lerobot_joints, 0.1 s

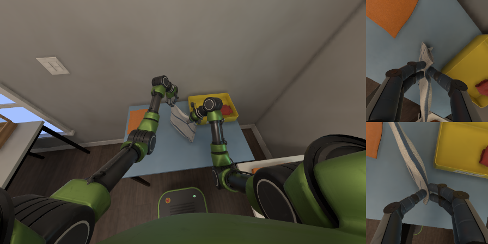R joints -1 10 115 41 -110 88, 549 -145 1028, 35 0 -94, 25 -96 10, 2, tips 0 -9 143, 12 10 145, -12 11 145. L joints -17 43 62 25 -73 141, 721 -22 1026, 0 0 -100, 57 -82 0, 1, tips 0 8 145, 12 -10 146, -12 -11 147. Torso joints 704. Base. Head -8 56. Camera 105 -10 1698, 55 -8 -83, -14 -99 0
{"right_j1.pos": -1.2, "right_j2.pos": 9.8, "right_j3.pos": 114.7, "right_j4.pos": 40.8, "right_j5.pos": -109.8, "right_j6.pos": 87.9, "right_grip.pos": 2, "right_thumb_x.pos": 0.0, "right_thumb_y.pos": -9.1, "right_thumb_z.pos": 142.7, "right_index_x.pos": 11.5, "right_index_y.pos": 9.7, "right_index_z.pos": 144.8, "right_middle_x.pos": -11.5, "right_middle_y.pos": 10.6, "right_middle_z.pos": 144.6, "left_j1.pos": -17.1, "left_j2.pos": 43.3, "left_j3.pos": 61.6, "left_j4.pos": 24.8, "left_j5.pos": -73.1, "left_j6.pos": 141.0, "left_grip.pos": 1, "left_thumb_x.pos": 0.0, "left_thumb_y.pos": 8.0, "left_thumb_z.pos": 145.1, "left_index_x.pos": 11.5, "left_index_y.pos": -10.1, "left_index_z.pos": 145.8, "left_middle_x.pos": -11.5, "left_middle_y.pos": -10.6, "left_middle_z.pos": 146.8, "t1.pos": 704.2, "forward.pos": 0.0, "left.pos": 0.0, "turn_left.pos": 0.0, "pan.pos": -7.9, "tilt.pos": 56.0}

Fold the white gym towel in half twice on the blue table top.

{"right_j1.pos": 1.4, "right_j2.pos": 12.7, "right_j3.pos": 113.8, "right_j4.pos": 41.4, "right_j5.pos": -111.4, "right_j6.pos": 82.8, "right_grip.pos": 0, "right_thumb_x.pos": 0.0, "right_thumb_y.pos": -3.1, "right_thumb_z.pos": 140.2, "right_index_x.pos": 11.5, "right_index_y.pos": 4.1, "right_index_z.pos": 142.7, "right_middle_x.pos": -11.5, "right_middle_y.pos": 5.3, "right_middle_z.pos": 142.4, "left_j1.pos": -17.3, "left_j2.pos": 46.8, "left_j3.pos": 58.8, "left_j4.pos": 21.7, "left_j5.pos": -71.6, "left_j6.pos": 146.7, "left_grip.pos": 0, "left_thumb_x.pos": 0.0, "left_thumb_y.pos": -5.0, "left_thumb_z.pos": 138.8, "left_index_x.pos": 11.5, "left_index_y.pos": -1.4, "left_index_z.pos": 142.0, "left_middle_x.pos": -11.5, "left_middle_y.pos": 0.9, "left_middle_z.pos": 142.4, "t1.pos": 704.1, "forward.pos": 0.1, "left.pos": 0.0, "turn_left.pos": 0.0, "pan.pos": -8.0, "tilt.pos": 56.0}
